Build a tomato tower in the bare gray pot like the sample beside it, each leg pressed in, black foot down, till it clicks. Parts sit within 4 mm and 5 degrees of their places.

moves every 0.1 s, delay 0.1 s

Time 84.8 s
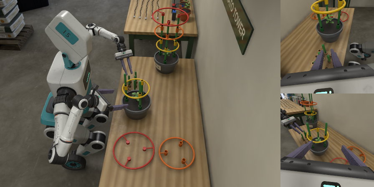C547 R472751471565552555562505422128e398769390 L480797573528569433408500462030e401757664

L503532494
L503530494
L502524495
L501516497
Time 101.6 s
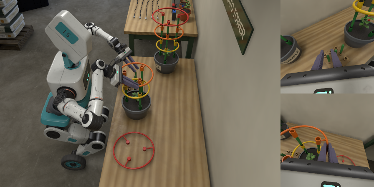C547 R497745489577563505506500400009e443730415 L493797585561568461446500416030e399755664

hold
hold
hold
hold
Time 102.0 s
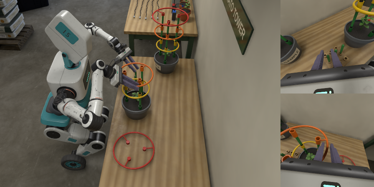C547 R497746489577563505506500400025e443730415 L493797585561569461446500416030e399755664

hold
R493488500
R487477497e490482501
R486473489500501500500e481480494
R491475478e480490488
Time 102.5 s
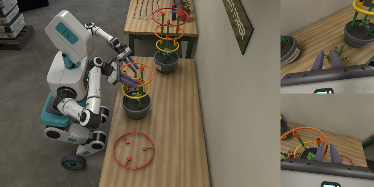C547 R494739488577563505506500400025e441726416 L493797585561569461446500416030e399755664

R501484466500501501500e481505481
R510493457500502501500e480515476
R514498453500503500500e479518477
R514497452500503500500
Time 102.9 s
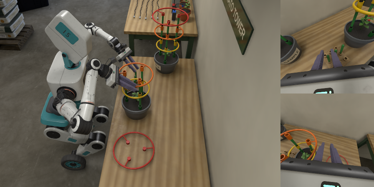C547 R495733472577564503504500400025e432727408 L493797585561568461446500416030e399755664

R513497453
R512497455500502500500
R510498463
R508498473499502500500
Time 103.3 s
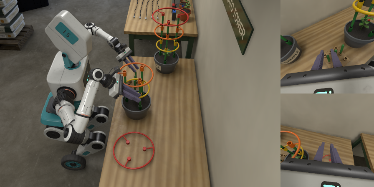C547 R501732452577564501501500400025e424735399 L493797585561568461446500416030e399755664

R504499486
R501500496500501500500
hold
R500500500
L501502500
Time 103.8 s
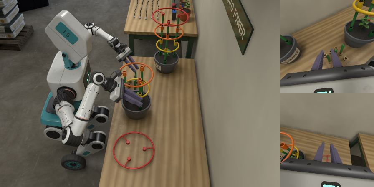C547 R502732447577564499499500400025e421737398 L493797585561569461446500416030e399755664

L503513499
L505525498500499500500
L505531497
L505531497
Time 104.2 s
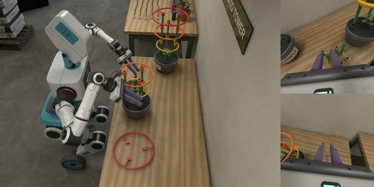C547 R502732447577564499499500400025e421737398 L495804584562569461447500415030e400756664

L504524497
L502516498
L501508499
hold
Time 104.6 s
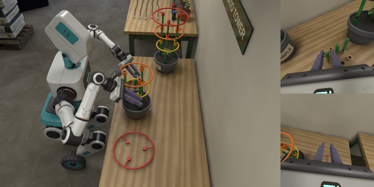C547 R502732447577564499499500400025e421736398 L496814583562569461447500415030e403759664

hold
L500500500501500500470
hold
hold
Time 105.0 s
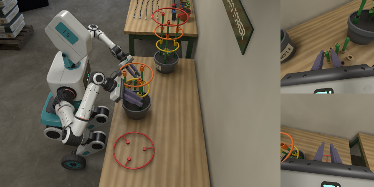C547 R502732447577564499499500400025e421736398 L497814583562569462447501415030e404759663

hold
hold
hold
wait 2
L500485501
